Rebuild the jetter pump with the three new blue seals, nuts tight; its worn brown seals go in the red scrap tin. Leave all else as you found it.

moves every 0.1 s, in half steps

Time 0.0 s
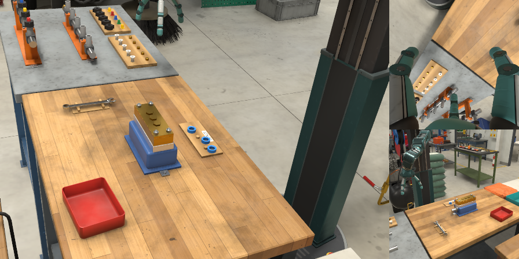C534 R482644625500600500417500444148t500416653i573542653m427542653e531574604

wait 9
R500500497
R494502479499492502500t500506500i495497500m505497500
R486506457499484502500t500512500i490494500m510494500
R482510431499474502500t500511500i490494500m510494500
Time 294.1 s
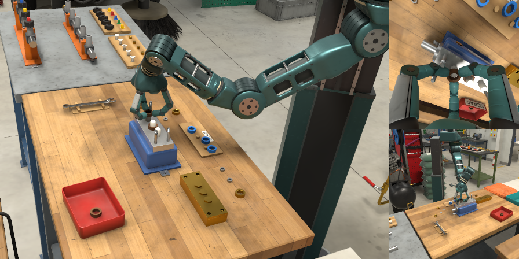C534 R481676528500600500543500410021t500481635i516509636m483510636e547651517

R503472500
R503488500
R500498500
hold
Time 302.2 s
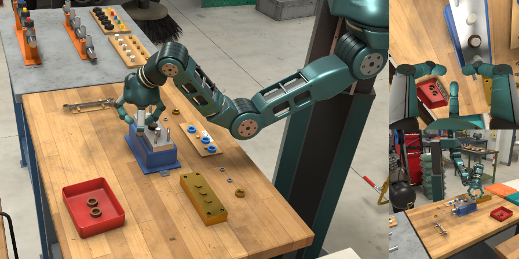C534 R478672506495600506590507458034t500475636i522513636m478513636e544660506

R541494576489528491500
R533504561492522494500
R519516537495514496500
R509526515
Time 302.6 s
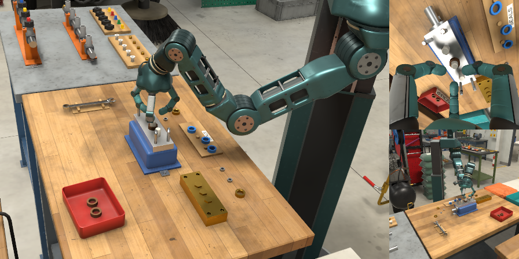C534 R485672519499600500582500443034t500475636i522513636m478513636e545663514

R503520503
hold
hold
R499504502
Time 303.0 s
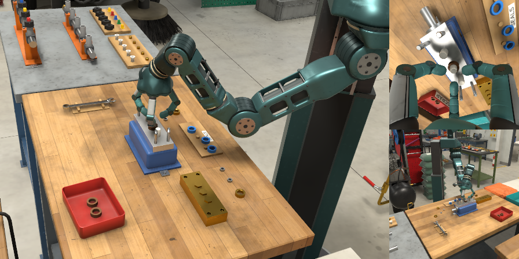C534 R486675519500600500582500443034t500475636i522513636m478513636e546665514

R497510500
R498518499
R498524499
R500526500
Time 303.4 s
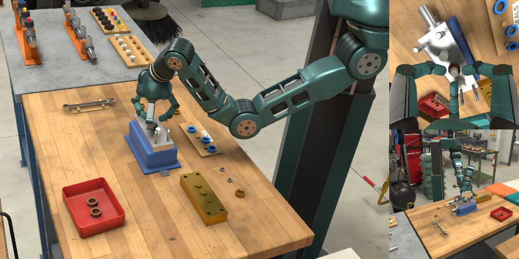C534 R485679519500600500582500443034t500475636i522513636m478513636e547667514

R500524500
R500518500
R500514500
hold
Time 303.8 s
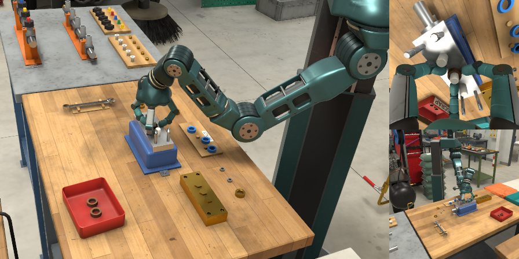C534 R485683519500600500582500443034t500475636i522513636m478513636e549669515

hold
Rt500503500i498499500m502499500
Rt500505500i496498500m504498500
hold
Rt500503501i496498501m504498501
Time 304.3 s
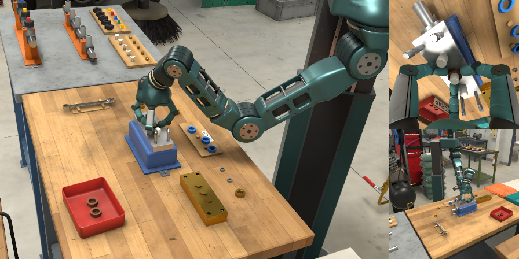C534 R485683519500600500582500443027t500479636i519511636m481511636e549669515

Rt500503501i499499501m504498501
Rt500503500i501500500m504498500
Rt500503498i494497497m505497497
Rt500511491i482490486m517490486
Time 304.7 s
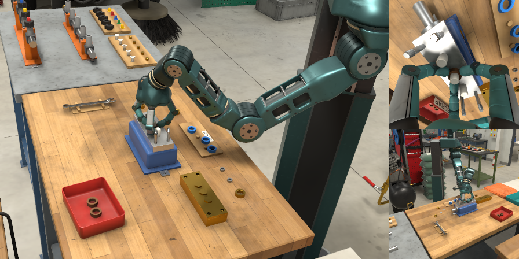C534 R485683519500600500582500443022t500481636i518510636m484509636e549669515

Rt500519485i473485476m525486476
Rt500519485i473485475m526485475
hold
R500496500
R500490500
R500480500t500520484i472484473m527485473
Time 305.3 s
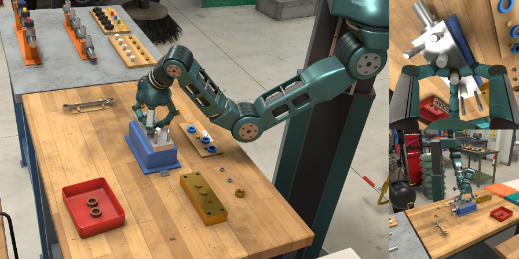C534 R485683519500600500582500443021t500482636i517510636m484509636e549669515

R500470500t500521482i471484471m528484471
R500466500m528484470
R502466501
R502460501
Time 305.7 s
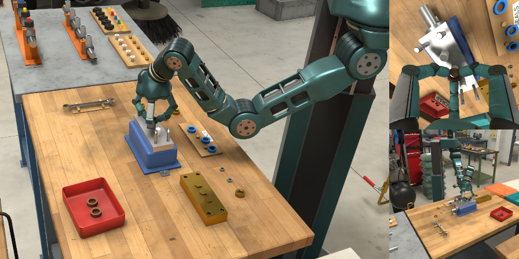C534 R485676519499600500582500443021t500482636i517510636m484509636e547666514

R502464501
R503480500
hold
R500502500
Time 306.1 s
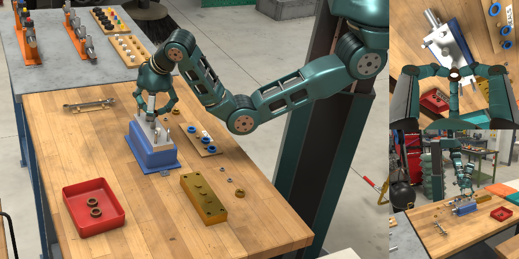C534 R485672519500600500582500443021t500482636i517510636m484509636e545663514

hold
hold
hold
R492494481502494504500
R481490461504488508500
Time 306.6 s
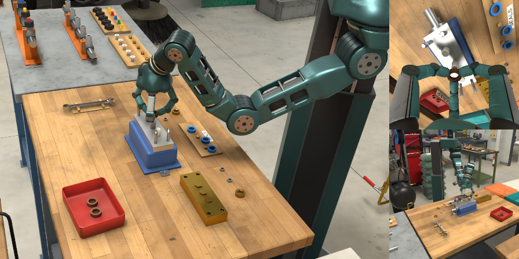C534 R485672518499600500583501444021t500482636i517510636m484509636e545663513

R468496435505478512500
R458504419504472517500
R454512408505470519500
R453516407503468521500
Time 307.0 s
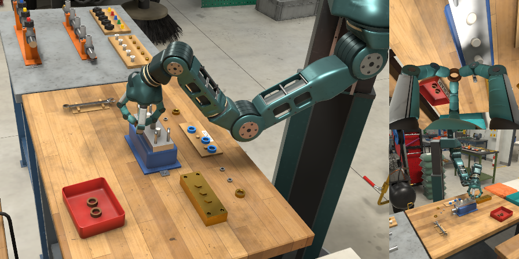C534 R476673501487599503591513462021t500482636i517510636m484509636e546663505

R451520405502466523500
R451522408499468523500
R451526408498468522500
R451528408498468522500
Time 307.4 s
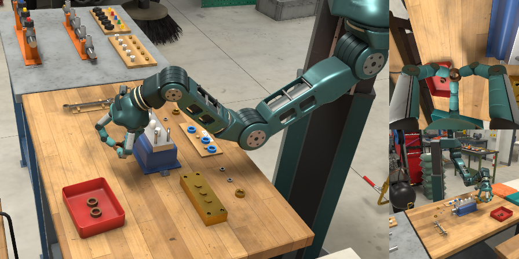C534 R464677481472596499595528485021t500482636i517510636m484509636e549664498

R453530409497468523500
R453530409495470522500
R455532413493472521500
R458534422492472519500
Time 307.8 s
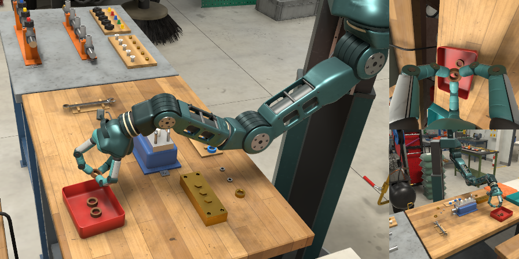C534 R454684461459590488591542505021t500482636i517510636m484509636e550662493

R467534442493478515500
R478528464495486509500
R490516484
R498506496
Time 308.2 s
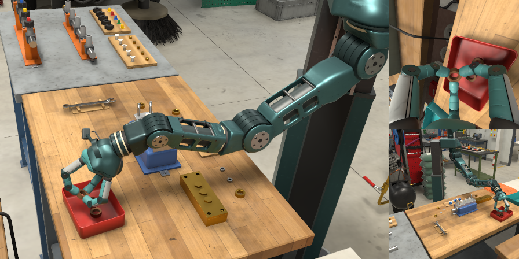C534 R449690451455587481586548514021t500482636i517510636m484509636e549660492

R500500500499500502500
hold
hold
R499508502
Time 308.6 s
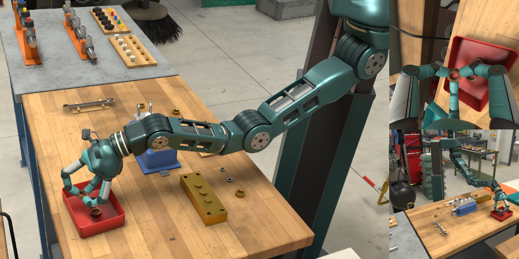C534 R449690451454587480586549514021t500482636i517510636m484509636e549661492

R499516502
R500524503
R500530503
R499528502
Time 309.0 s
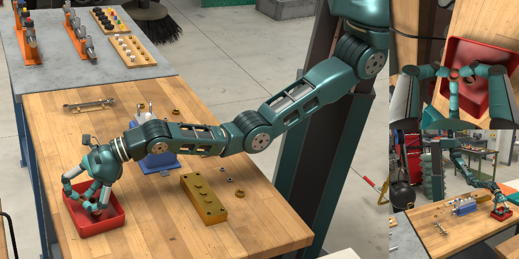C534 R449695452454587480586549514021t500482636i517510636m484509636e550662492

R500520500
hold
R500502500
hold
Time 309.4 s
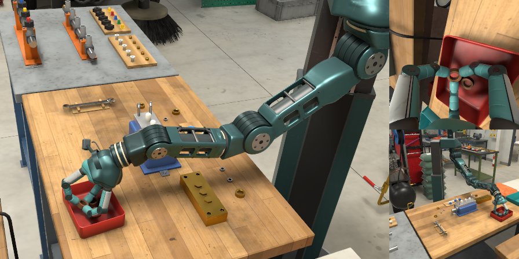C534 R448697452454587480586549514021t500482636i517510636m484509636e550662492

hold
Rt500511492i483490487m517491487
Rt500500501i499500500m501500500
Rt500499500i501500500m499500500
Rt500498500m499501500
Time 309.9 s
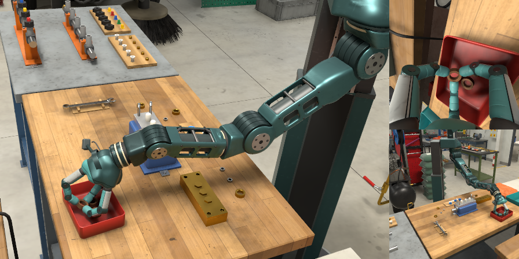C534 R448697452454587480586549514023t500481637i518510637m483510637e550662492

Rt500498499i501501500m499501500
Rt500497499i502501499m498501499
Rt500496500i504502500m496502500
Ri503502500m497502500
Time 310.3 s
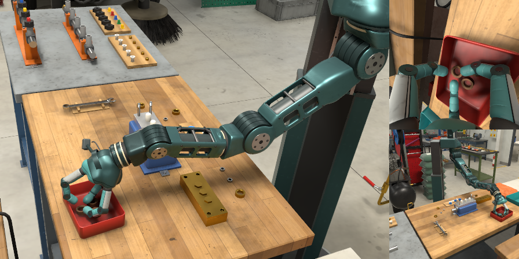C534 R448697452454587480586549514029t500477636i520512636m481511637e550662492

Ri501501500
hold
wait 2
R500498500
R500490500e500492500
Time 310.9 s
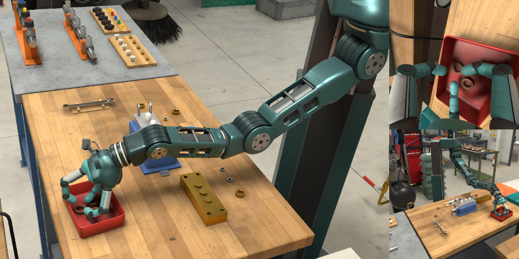C534 R448697452454587480586549514032t500476636i521512636m479512637e550662492

R500480500e500482500
R502472501e500470500
R502464501e502462501
R500456500e500458500
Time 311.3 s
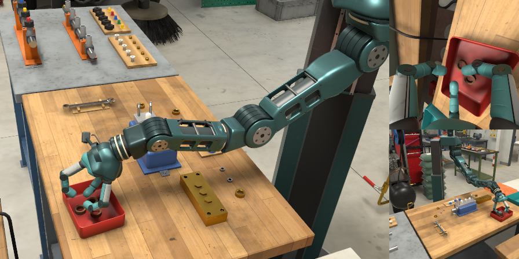C534 R448691452454587480586549514032t500476636i521512636m479512637e550656492

R500448500e498458499
R501452498e500460500
R501456498e500460500
R500462500e500460500
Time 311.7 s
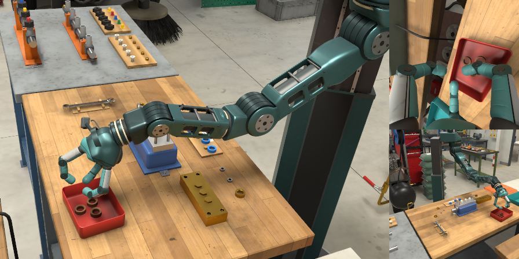C534 R448681452454587480586549514032t500476636i521512636m479512637e550647492

R500460500e500460500
R502460501e500460500
R500458500e500458500
R500460500e500460500
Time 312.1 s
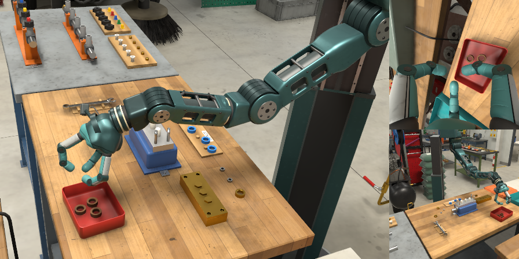C534 R448672452454587480586549514032t500476636i521512636m479512637e550638492

R500462500e500462500
R500464500e500462500
R500464500e500462500
R500462500e500462500
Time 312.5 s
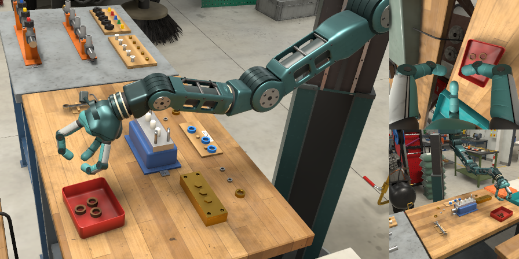C534 R448663452454587480586549514032t500476636i521512636m479512637e550630492

R502460501e500462500
R502458501e500460500
R500458500e500458500
R500460500e500458500
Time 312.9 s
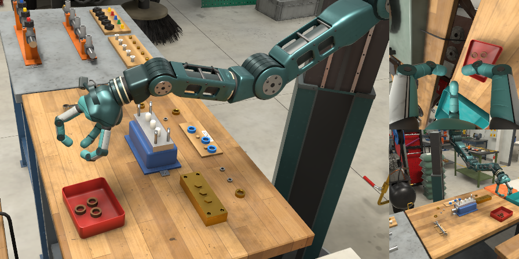C534 R448654452454587480586549514032t500476636i521512636m479512637e550621492

R500460500e500458500
R500460500e500458500
R501458498e500458500
R501456498e500458500
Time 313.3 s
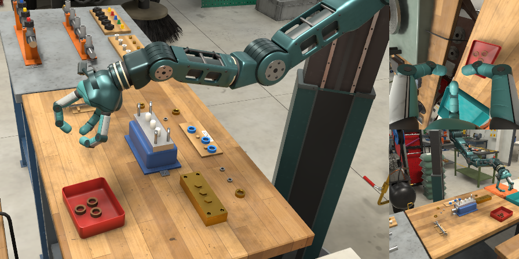C534 R448645452454587480586549514032t500476636i521512636m479512637e550611492

R500458500e500458500
R500466500e500460500
R500476500e502466501
R500486500e502480501
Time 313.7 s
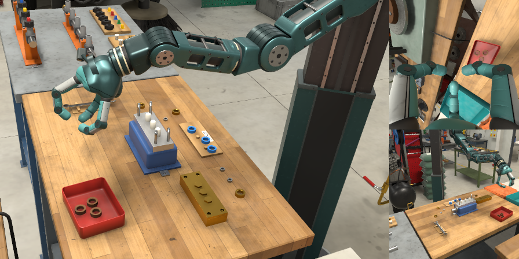C534 R448638452454587480586549514032t500476636i521512636m479512637e550603492

hold
hold
hold
R500498500
hold
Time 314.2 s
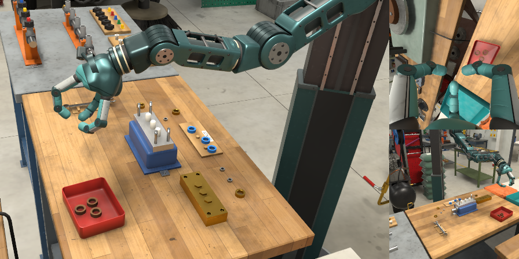C534 R448638452454587480586549514032t500476636i521512636m479512637e550602492

R506496502t500498500i501501500m498501500
R520490511501504498500
R539488522502506494500
R564494535505510491500
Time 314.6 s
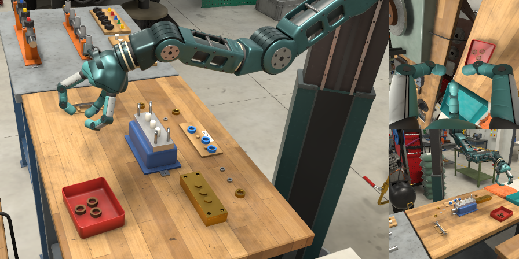C534 R453636454455588482587547512035t500474636i522513637m477513637e553607493

R582502545505514488500
R593508548505516488500
R594512549504514485500
R591516549504514485500
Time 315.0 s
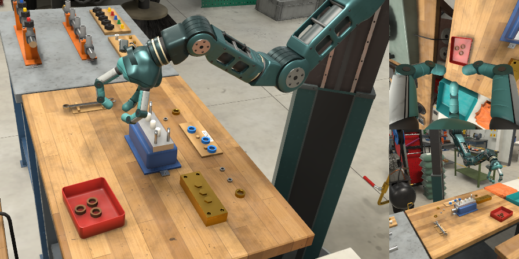C534 R472637465461592489592539504036t500474636i523513637m477513637e564620497

R590516551504516485500
R590518551504516485500
R591520549504516485500
R591522549503516484500
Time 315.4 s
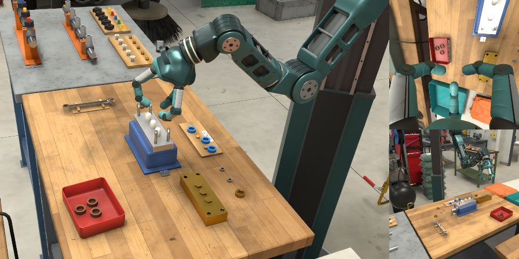C534 R492641476469595495595531494036t500474636i523513637m477513637e576629502

R591522549501516486500
R590524551501516486500
R590526551501516486500
R590526551501516486500
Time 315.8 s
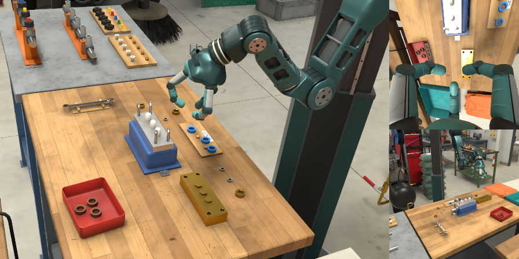C534 R512646487478598499596521483036t500474636i523513637m477513637e587635508

R590526551501516486500
R590528551500516484500
R589530550500516484500
R589532550500516484500
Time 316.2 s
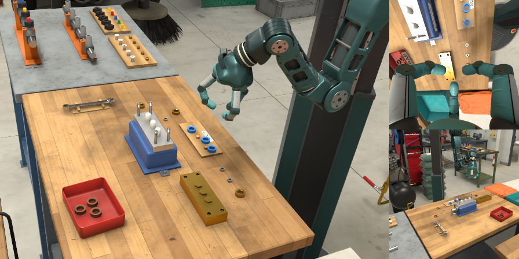C534 R532652498488599500595511471036t500474636i523513637m477513637e601640515

R587532548499516486500
R581534546500514487500
R572536541499512489500
R553534530499510492500
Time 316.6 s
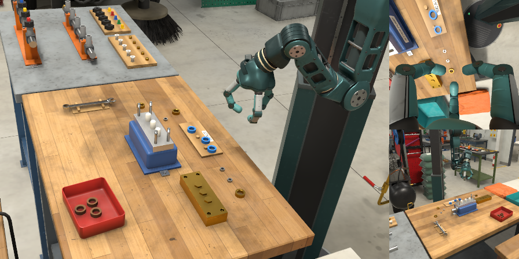C534 R550660508497600500592502461036t500474636i523513637m477513637e617642522

R532528518499506494500
R513514506
hold
R498500499
